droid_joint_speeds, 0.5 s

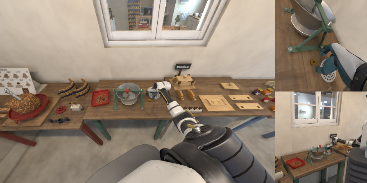R joints 18 33 73 51 -62 -34, 509 -432 69, 0 0 -100, 94 35 0, 48, tips 15 15 124, 24 79 126, 6 79 125, -10 40 66, -21 39 60. Torso joints 456. Base. Head -29 47. Camera 61 -41 760, 60 -33 -73, -48 -87 0

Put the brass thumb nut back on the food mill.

[0.00, -0.03, -0.08, 0.00, 0.05, -0.06, 0.49, 0.000, 0.000, 0.000, 0.000, 0.000, 0.000, 0.000, 0.000, 0.000, 0.000, 0.000, 0.000, 0.000, 0.000, 0.000, 0.000, 0.000, 0.000, 0.000, 0.00, 0.00]
